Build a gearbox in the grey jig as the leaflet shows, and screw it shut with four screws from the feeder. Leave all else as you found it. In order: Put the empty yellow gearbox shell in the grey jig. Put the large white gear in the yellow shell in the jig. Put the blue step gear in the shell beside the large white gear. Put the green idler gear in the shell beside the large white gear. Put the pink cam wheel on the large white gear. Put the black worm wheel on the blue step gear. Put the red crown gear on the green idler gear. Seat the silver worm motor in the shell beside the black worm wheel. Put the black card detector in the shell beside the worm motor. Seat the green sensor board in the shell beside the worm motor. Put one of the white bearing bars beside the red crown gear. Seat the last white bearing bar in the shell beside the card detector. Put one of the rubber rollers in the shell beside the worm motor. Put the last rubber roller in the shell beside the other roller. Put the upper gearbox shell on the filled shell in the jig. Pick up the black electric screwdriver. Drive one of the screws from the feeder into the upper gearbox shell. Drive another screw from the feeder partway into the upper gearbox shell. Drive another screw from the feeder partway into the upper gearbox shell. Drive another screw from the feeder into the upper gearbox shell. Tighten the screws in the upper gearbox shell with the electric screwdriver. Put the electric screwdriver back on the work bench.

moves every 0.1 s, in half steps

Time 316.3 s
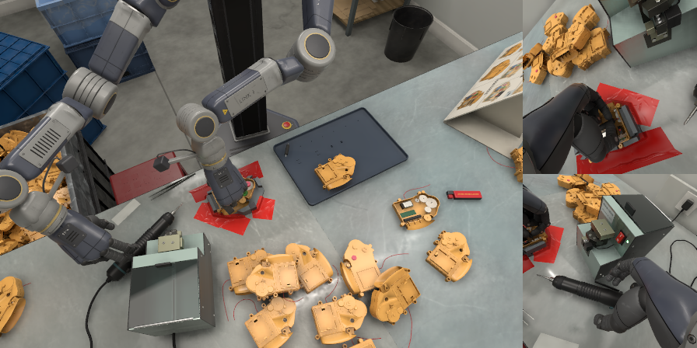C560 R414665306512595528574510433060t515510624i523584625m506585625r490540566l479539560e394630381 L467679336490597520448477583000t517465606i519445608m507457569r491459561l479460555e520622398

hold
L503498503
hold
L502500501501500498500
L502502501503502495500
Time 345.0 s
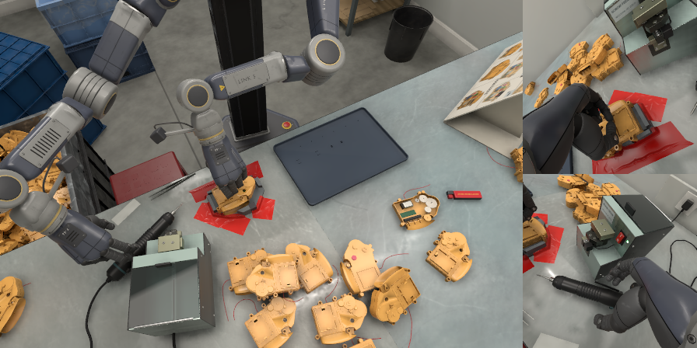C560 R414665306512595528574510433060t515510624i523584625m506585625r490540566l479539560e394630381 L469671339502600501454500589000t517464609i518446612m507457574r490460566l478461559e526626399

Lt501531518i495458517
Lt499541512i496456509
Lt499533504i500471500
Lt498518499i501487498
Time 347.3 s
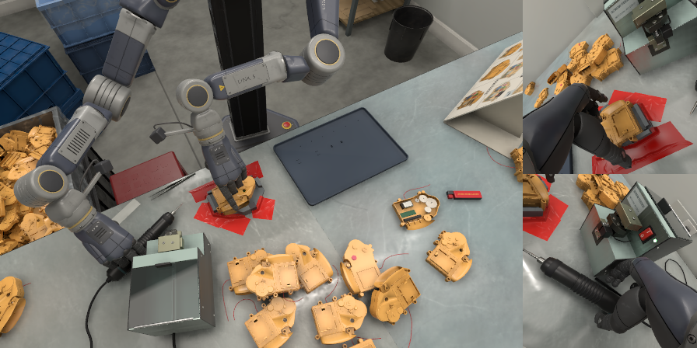C560 R417677303500600499581500442055t515512624i523582625m506582626r490540566l478539560e396643390 L469671339502600501454500589070t516512623i515397624m506457574r490460566l478461559e526626399

R507512502
hold
Ri502502500
Rt500505500i501496500m500495499
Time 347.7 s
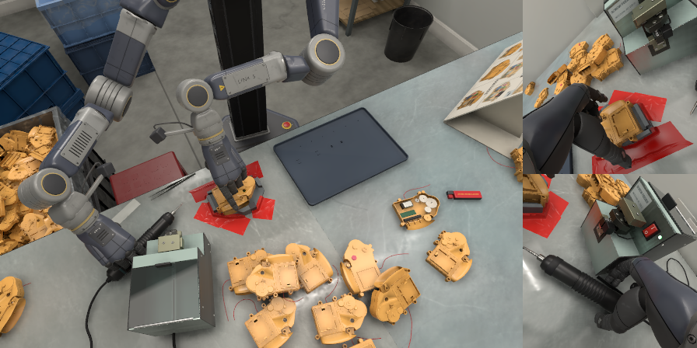C560 R417679303500600499581499442055t515512624i523581625m506582626r490540566l478539560e396644390 L469671339502600501454500589070t516512623i515397624m506457574r490460566l478461559e526626399

Ri501495500
Rt500505500m500495500
Rt500504500i500501500m500495500
Rt500504500
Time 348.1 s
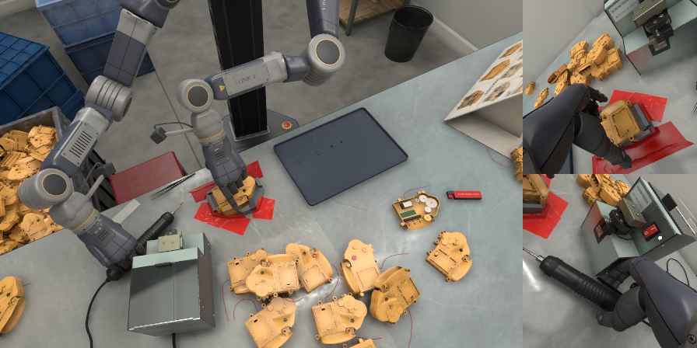C560 R418679302500600499581499442044t515517624i523577625m506576625r490540566l478539560e396644390 L469671339502600501454500589070t516512623i515397624m506457574r490460566l478461559e526626399

Rm500498500
Rt500504500m500501500
hold
Rt499500500i501501500
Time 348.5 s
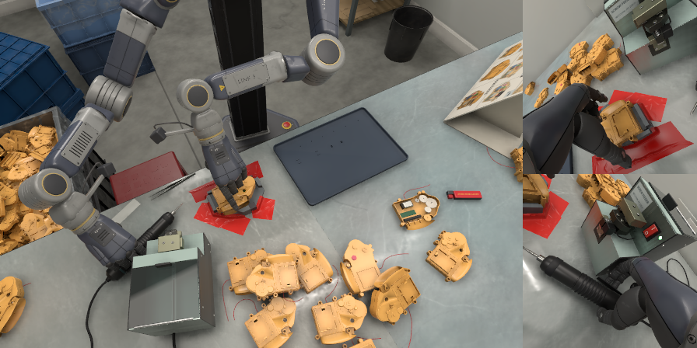C560 R417679303500600499581499442042t515521624i523578625m506577625r490540566l478539560e396644390 L469671339502600501454500589070t516512623i515397624m506457574r490460566l478461559e526626399

Rt500503500i501497500m500495499r500500499l501500499
Rt501510498i500494499m500493498r500500497l501500497
Rt501515497i500492499m500491498
R503498503r500500497
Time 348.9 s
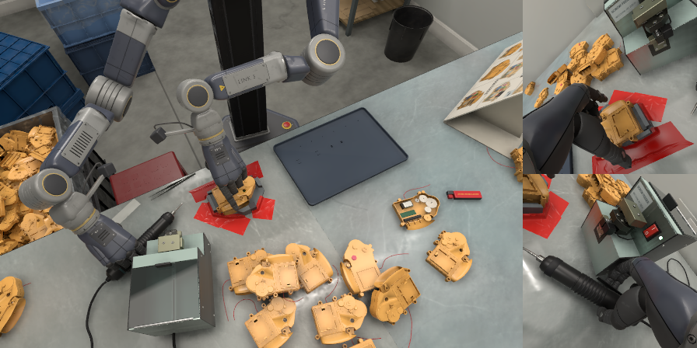C560 R418679303500600499581500442039t515522624i523576625m506574625r490540564l479539557e396644390 L469671339502600501454500589070t516512623i515397624m506457574r490460566l478461559e526626399

Rt501515497i500493499m500492498r500500497l501500497
hold
Rr500500497
Rr500500497l500500498
R503496503 L503496503t499497501i500504501
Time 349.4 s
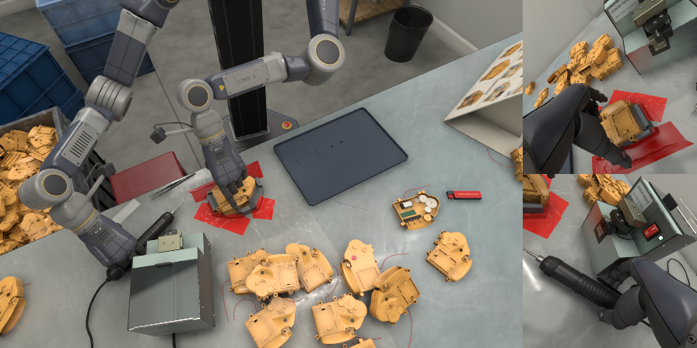C560 R418679303500600500581500442038t515522624i523575625m506574625r490540560l479539554e396644390 L469671339502600501454500589070t516512623i515397624m506457574r490460566l478461559e526626399

R503488503r500501497l500500498 L503482503t499489501i500512501
R503476503 L502468501497502503500i500512500
R499460511 L501462498490506509500t500487500
R496450517r499501499l500501499 L505464495485510514500t500489500i500508499
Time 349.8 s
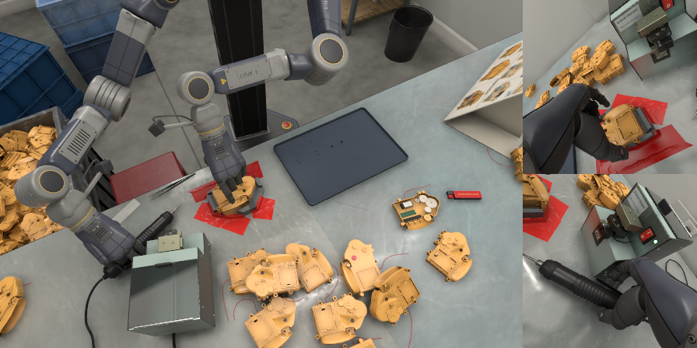C560 R417675303500600500582500442038t515521624i523575625m506574625r490541557l479539553e395643390 L469665338499600497456502590052t515500624i515410625m506457574r490460566l478461559e528625398

R499444521493496504500 L507476494480516519500t500488500i500512500
R507440521486490510500e484496510 L506486490477518522500t500487500i500513500
R515446519479486514500r500501499l500501499e485500514 L506492490477518522500t500489500i500512500
R520456515475482515500 L506492490477520524500t500490500i500512500
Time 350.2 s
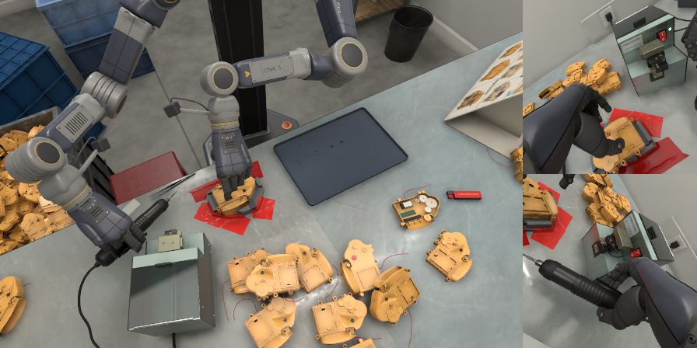C560 R418663307494599489585500448038t515521624i523575625m506574625r490541557l478541552e392643393 L469661335482597482467511594030t515485624i515424625m506457574r490460566l478461559e541631401

R520460514473482515500 L506492490480520526500t500491500i500510500
R522460513472482513500 L505492488480520526500t500491500i500505500e552528528
R522460513472482511500 L505490488479520524500t501500500
R520462514472482511500 L506490490482522525500t501496499i501507499m500500499r500500499l501500499
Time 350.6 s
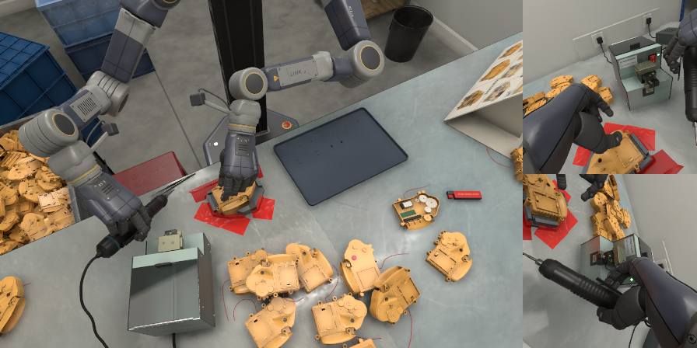C560 R423655308487593467592499461038t515521624i523575625m506574625r490542556l478541551e392646397 L469659332461588472479521595017t515476625i515432625m507457574r490460566l478461559e553638408

R520462514472482511500 L506494490484522527500t500499500i500501500m500500501r501500500l501500500
R520462514471482509500 L507494488484522527500t500495499i500503499m499500500r500500499
R520462514469482508500 L505492488486522524500t499498500i499498500m500500501r500500501
R520462514469482508500 L505492488486522524500t500498500i500502500r500499500
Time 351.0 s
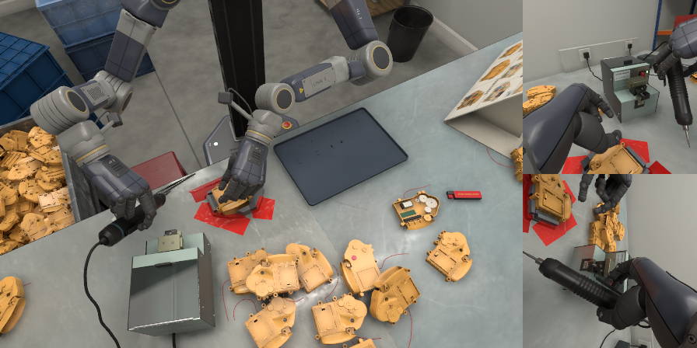C560 R427647310486582444597499474038t516521624i523575625m506574625r490542556l478541551e392650401 L469657329440575471491529595013t515474624i515435625m506457574r490460566l479461559e560643415

R520464514471482507500 L504494491488516519500t501495499i501506499m500500498r500499498l500500499e525494508
R520464514470482505500 L503496495493510512500t500499500i500499500m500499500r500499500l500500501e518488499
R518464514468482504500 L502496500r500500501
R518464512468482502500 Li499495501m500500501
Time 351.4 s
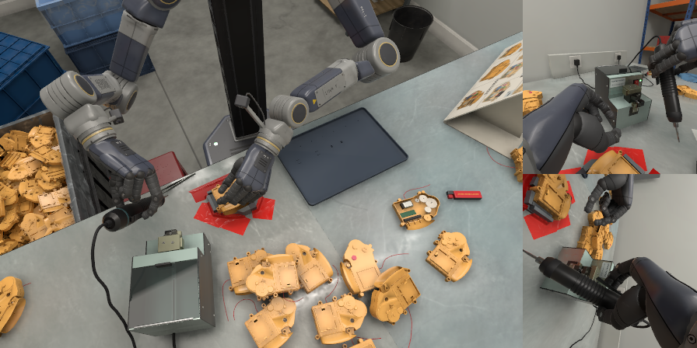C560 R431639312492566425599499488038t516521624i523575625m506574625r490542556l478541551e393653405 L470656327431567473496534594011t515472624i516436625m506456574r490459566l479461560e564642416

R518462512469482502500
R518462512469482502500
R518464512469482500500
R518466512468482498500
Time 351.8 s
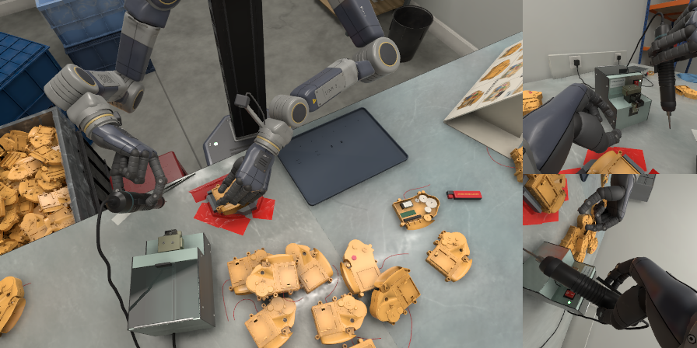C560 R435630313503546411600498502038t516521624i523575625m506574625r490542556l478541551e395657409 L469656327431567473496534594012t515472624i515434625m506457574r490459566l479461560e564642416

R517466510468482498500
R517464510468482498500
R517464510468482496500
R517464510469482493500t499516497m500493499r500501500
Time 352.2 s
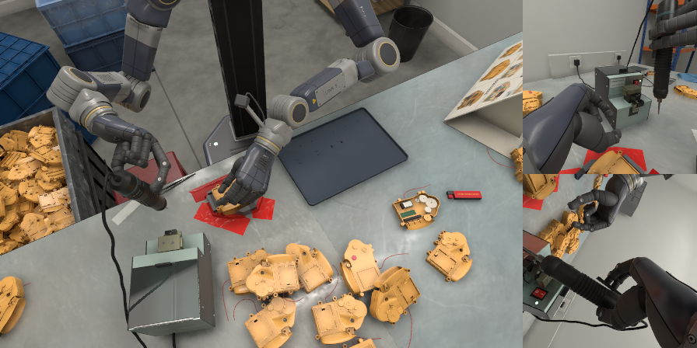C560 R439622315517523404599498517038t516521624i523575625m506574625r490542556l478541551e398660412 L469656327431567473496534594012t515472624i515434625m506457574r490459566l479461560e564642416

R517466508471484493500e507506504
R514470507474486494500
R510478506480488495500
R510486506487492497500
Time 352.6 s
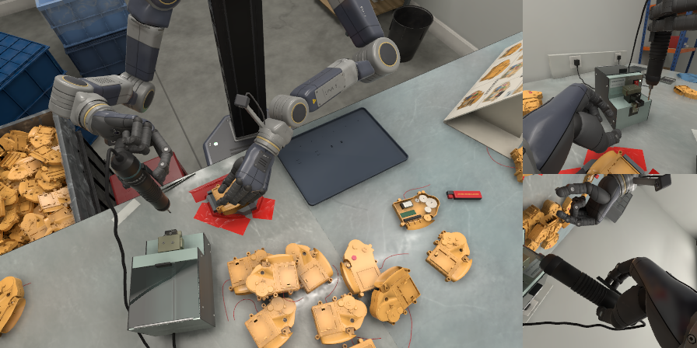C560 R443615316528503404596497528038t516522624i524576625m507574626r490543556l478541551e400661413 L469656327431567473496534594012t515472624i515434625m506457574r490459566l479461560e564642416

R505492505
hold
hold
hold
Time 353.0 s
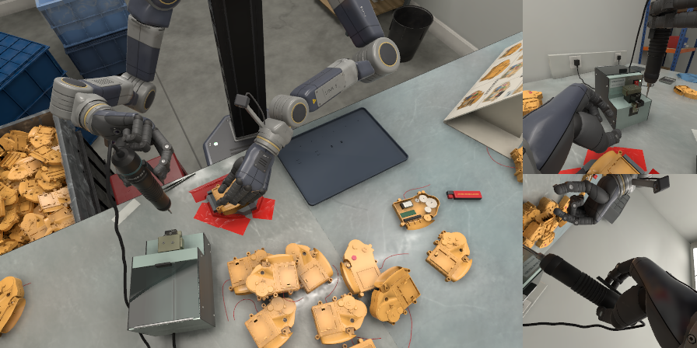C560 R443614316529501404596498529038t516522624i524576625m507574626r490543556l478541551e401662413 L469656327431567473496534594012t515472624i515434625m506457574r490459566l479461560e564642416

R504500493499500502500
R508504483497498503500
R510510481497498503500t498515497m499492498
R506516484499500502500
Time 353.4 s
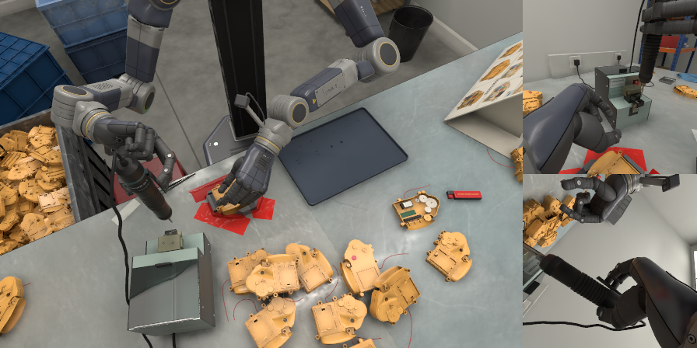C560 R444616312530500405595500530038t516522624i524576625m506574626r490543556l478541551e401661411 L469656327431567473496534594012t515472624i515434625m506457574r490459566l479461560e564642416

R504516491499500502500
R501514496
R502508501
hold
